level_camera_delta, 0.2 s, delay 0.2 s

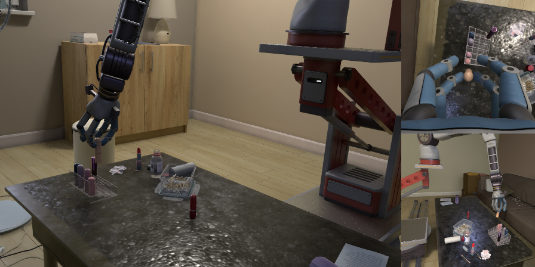R -296 325 1101, -33 91 24, 60 0 80, 33, tips 18 -25 147, 18 25 146, -18 15 145, -18 -15 145. Base. Camera 938, 1 26 97, 100 -5 0

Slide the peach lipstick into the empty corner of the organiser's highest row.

R500500500500500500501t500500499i500500500m500489496r500511496 B500398500
